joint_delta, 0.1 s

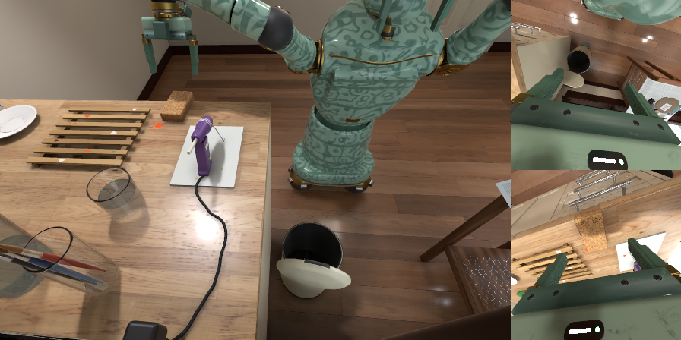R joints 155 13 65 79 19 144 29, 432 -609 1023, 34 -3 -94, 8 100 -1, 110. L joints 170 -1 -77 64 -114 162 -168, 410 -34 1118, 0 0 -100, 0 100 0, 110. Torso joints 49. Camera 1052 -319 1381, -61 -9 -78, -8 100 -5

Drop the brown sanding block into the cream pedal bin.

R486502501508514497498496 L500499499499500500499500
